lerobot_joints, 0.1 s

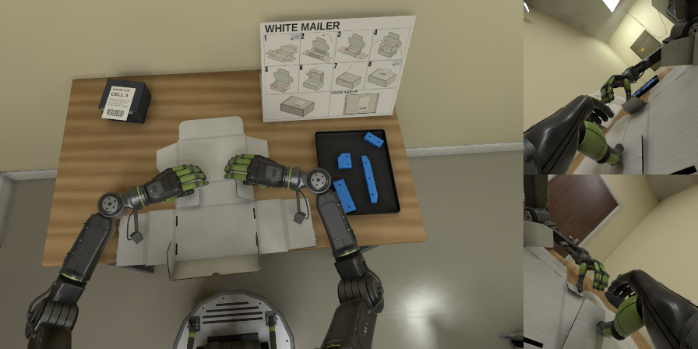R joints 31 29 -25 79 116 -60 -83, 528 -83 73, 24 71 -67, 10 66 74, 56, tips 15 11 125, 21 82 126, 4 82 125, -12 83 122, -28 84 109. L joints 30 29 -35 83 118 -46 -85, 521 37 45, 29 -68 -67, -14 66 -73, 53, tips 16 -14 122, 21 -82 126, 4 -82 125, -13 -83 122, -27 -84 109. Torso joints 426. Base. Camera 207 -127 938, 35 -3 -93, -7 -100 0
{"right_j1.pos": 30.8, "right_j2.pos": 28.6, "right_j3.pos": -25.2, "right_j4.pos": 79.4, "right_j5.pos": 116.0, "right_j6.pos": -60.2, "right_j7.pos": -82.9, "right_grip.pos": 59, "right_thumb_x.pos": 14.9, "right_thumb_y.pos": 10.7, "right_thumb_z.pos": 124.7, "right_index_x.pos": 20.6, "right_index_y.pos": 82.1, "right_index_z.pos": 125.7, "right_middle_x.pos": 3.9, "right_middle_y.pos": 82.1, "right_middle_z.pos": 125.3, "right_ring_x.pos": -12.4, "right_ring_y.pos": 82.6, "right_ring_z.pos": 121.7, "right_little_x.pos": -27.5, "right_little_y.pos": 84.3, "right_little_z.pos": 109.4, "left_j1.pos": 29.8, "left_j2.pos": 29.1, "left_j3.pos": -35.3, "left_j4.pos": 83.0, "left_j5.pos": 117.9, "left_j6.pos": -46.0, "left_j7.pos": -85.1, "left_grip.pos": 55, "left_thumb_x.pos": 15.6, "left_thumb_y.pos": -14.4, "left_thumb_z.pos": 122.2, "left_index_x.pos": 20.9, "left_index_y.pos": -82.0, "left_index_z.pos": 125.6, "left_middle_x.pos": 4.0, "left_middle_y.pos": -82.3, "left_middle_z.pos": 125.1, "left_ring_x.pos": -12.7, "left_ring_y.pos": -82.7, "left_ring_z.pos": 121.7, "left_little_x.pos": -27.4, "left_little_y.pos": -84.4, "left_little_z.pos": 109.3, "t1.pos": 426.0, "forward.pos": 0.0, "left.pos": 0.0, "turn_left.pos": 0.0}

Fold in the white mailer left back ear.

{"right_j1.pos": 29.9, "right_j2.pos": 25.9, "right_j3.pos": -26.6, "right_j4.pos": 78.3, "right_j5.pos": 113.8, "right_j6.pos": -58.3, "right_j7.pos": -84.5, "right_grip.pos": 57, "right_thumb_x.pos": 14.9, "right_thumb_y.pos": 12.7, "right_thumb_z.pos": 123.7, "right_index_x.pos": 20.7, "right_index_y.pos": 81.9, "right_index_z.pos": 125.7, "right_middle_x.pos": 3.9, "right_middle_y.pos": 81.9, "right_middle_z.pos": 125.1, "right_ring_x.pos": -12.4, "right_ring_y.pos": 82.6, "right_ring_z.pos": 121.7, "right_little_x.pos": -27.4, "right_little_y.pos": 84.6, "right_little_z.pos": 109.6, "left_j1.pos": 29.5, "left_j2.pos": 28.7, "left_j3.pos": -35.1, "left_j4.pos": 82.1, "left_j5.pos": 118.0, "left_j6.pos": -46.4, "left_j7.pos": -86.2, "left_grip.pos": 69, "left_thumb_x.pos": 12.6, "left_thumb_y.pos": -1.4, "left_thumb_z.pos": 121.2, "left_index_x.pos": 20.8, "left_index_y.pos": -82.5, "left_index_z.pos": 125.6, "left_middle_x.pos": 3.9, "left_middle_y.pos": -81.9, "left_middle_z.pos": 125.4, "left_ring_x.pos": -12.8, "left_ring_y.pos": -83.3, "left_ring_z.pos": 121.7, "left_little_x.pos": -27.4, "left_little_y.pos": -84.4, "left_little_z.pos": 109.3, "t1.pos": 425.8, "forward.pos": 0.1, "left.pos": 0.0, "turn_left.pos": 0.0}
